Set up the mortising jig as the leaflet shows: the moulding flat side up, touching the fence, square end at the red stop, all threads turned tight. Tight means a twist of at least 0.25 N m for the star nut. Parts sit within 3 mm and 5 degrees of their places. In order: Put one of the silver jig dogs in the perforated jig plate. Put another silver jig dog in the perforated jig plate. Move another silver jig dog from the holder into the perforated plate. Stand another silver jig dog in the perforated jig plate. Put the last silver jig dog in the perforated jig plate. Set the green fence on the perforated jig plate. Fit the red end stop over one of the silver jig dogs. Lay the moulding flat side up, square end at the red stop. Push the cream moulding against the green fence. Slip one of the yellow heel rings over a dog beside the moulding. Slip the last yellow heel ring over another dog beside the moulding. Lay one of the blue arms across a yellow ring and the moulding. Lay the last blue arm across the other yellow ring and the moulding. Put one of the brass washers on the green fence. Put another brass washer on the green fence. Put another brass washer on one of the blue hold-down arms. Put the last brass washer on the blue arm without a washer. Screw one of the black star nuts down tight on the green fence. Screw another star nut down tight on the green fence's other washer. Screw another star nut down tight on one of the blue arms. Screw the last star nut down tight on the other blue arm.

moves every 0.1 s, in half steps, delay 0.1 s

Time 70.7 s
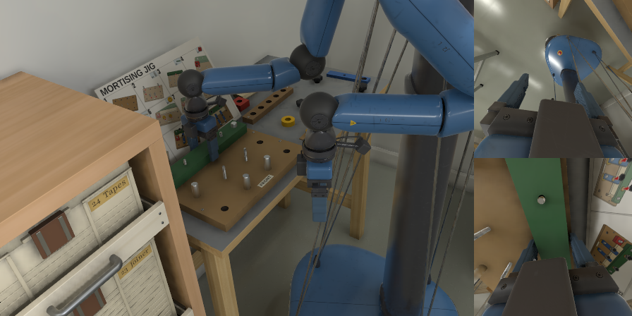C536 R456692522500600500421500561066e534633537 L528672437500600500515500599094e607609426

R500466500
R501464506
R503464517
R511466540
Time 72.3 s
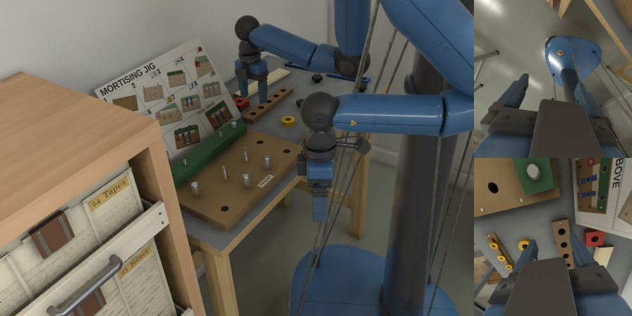C536 R495679578500600499423500564066e564636539 L528672437500600500515500599094e607609426

R451526608
R443526590
R446526567
R464528541
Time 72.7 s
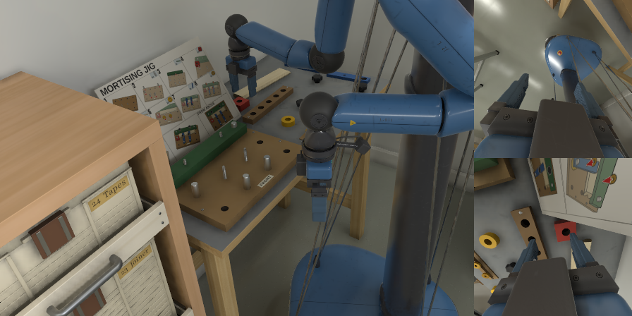C536 R486685599500600499423501564066e549636549 L528672437500600500515500599094e607609426

R481526520501502502500
R492522507
R497516502
R497510499
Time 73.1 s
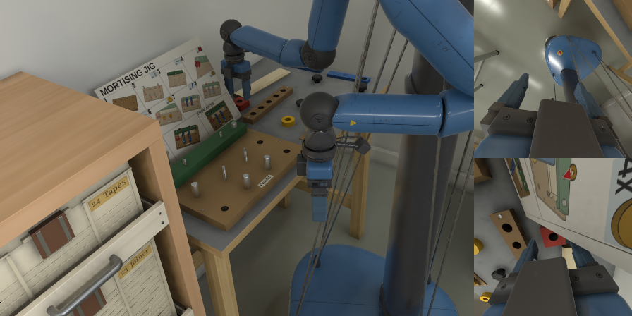C536 R482690603500600500424500565066e544635553 L528672437500600500515500599094e607609426

hold
hold
hold
R502510499500498500500
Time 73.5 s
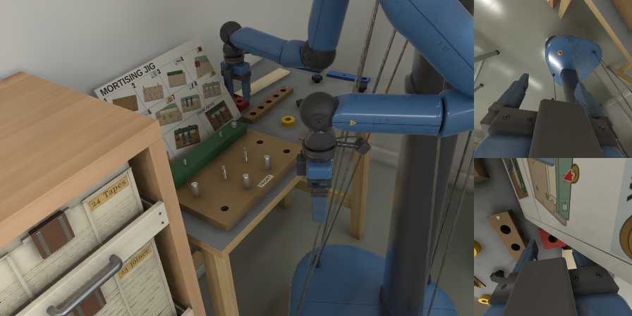C536 R482691603500600500424500565066e544635553 L528672437500600500515500599094e607609426

R502522499
R500528500
R498528501
R498524501
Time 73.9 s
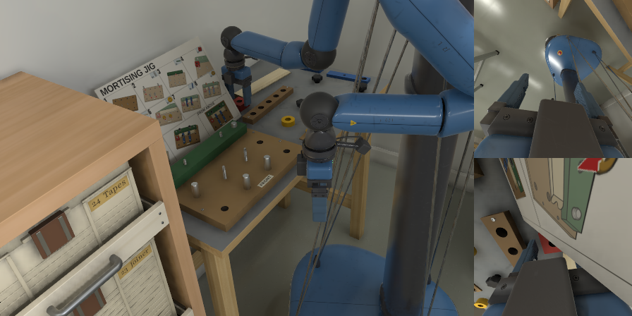C536 R482696603500600500423500564066e544635553 L528672437500600500515500599094e607609426

R500518500
hold
hold
R500500500502500499473
